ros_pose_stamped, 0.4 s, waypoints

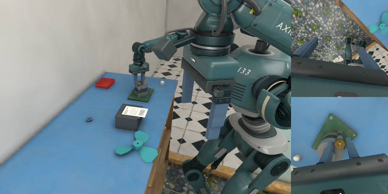R 428 -414 105, 0 0 -100, 92 39 0, 35. L 442 370 415, 0 0 -100, 0 -100 0, 110. Base. Camera 605 673 635, -17 -85 -49, -98 19 1
right_pose: {position: {x: 0.4279, y: -0.4139, z: 0.1047}, orientation: {x: -0.551, y: -0.835, z: -0.001, w: 0.000}}
right_gripper: {position: 0.0346}
left_pose: {position: {x: 0.4415, y: 0.3696, z: 0.4155}, orientation: {x: -1.000, y: 0.001, z: -0.002, w: 0.000}}
left_gripper: {position: 0.1100}
base: {forward: 0.0000, left: 0.0000, turn_left: 0.000}

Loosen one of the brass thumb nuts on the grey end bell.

right_pose: {position: {x: 0.4279, y: -0.4137, z: 0.1051}, orientation: {x: -0.850, y: -0.527, z: -0.001, w: 0.000}}
right_gripper: {position: 0.0000}
left_pose: {position: {x: 0.4415, y: 0.3697, z: 0.4153}, orientation: {x: -1.000, y: 0.000, z: -0.003, w: 0.000}}
